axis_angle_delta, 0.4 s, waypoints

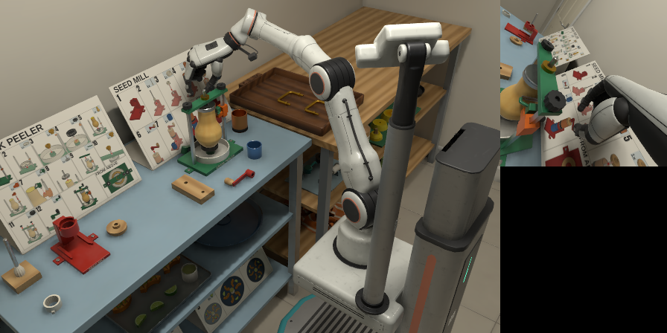R 753 -46 186, 28 13 -95, 53 80 27, 15, tips 21 41 177, 31 92 178, 2 61 106, -15 57 94, -30 56 84. Base. Camera -390 1000 985, 53 -60 -59, -77 -64 -4

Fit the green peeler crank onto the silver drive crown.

position: -1.1 2.5 -7.5; rotation: 0.11 -0.15 0.98 23.1; gripper: 1.5; thumb: 0.0 0.0 0.0; index: -0.1 0.0 0.0; middle: 0.0 0.0 0.0; ring: 0.0 0.0 0.0; little: 0.1 0.0 0.0
base: 0.0 0.0 0.0
